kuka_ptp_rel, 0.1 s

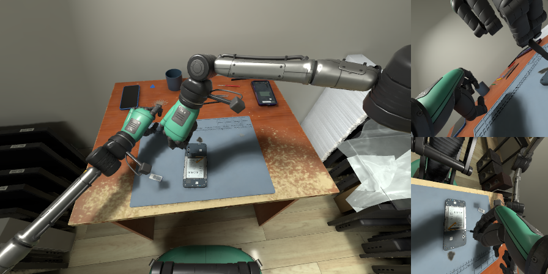R joints 96 19 -98 89 113 -66 -86, 438 62 850, 25 5 -97, -79 58 -17, 0, tips 15 36 125, 21 47 122, 4 52 123, -9 33 67, -19 34 62. L joints 4 39 -20 110 -20 -3 45, 555 162 822, 74 -24 -63, -53 37 -76, 11, tips 17 -29 106, 18 -65 108, 7 -44 74, -10 -40 66, -21 -39 60. Torso joints 216. Base. Head 0 44. Camera 149 0 1257, 60 0 -80, 0 -100 0

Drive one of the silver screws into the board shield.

R: PTP_REL {A1 -0.52, A2 -1.80, A3 0.73, A4 -2.77, A5 0.30, A6 -4.43, A7 -7.37}
L: GRIP(11.1)
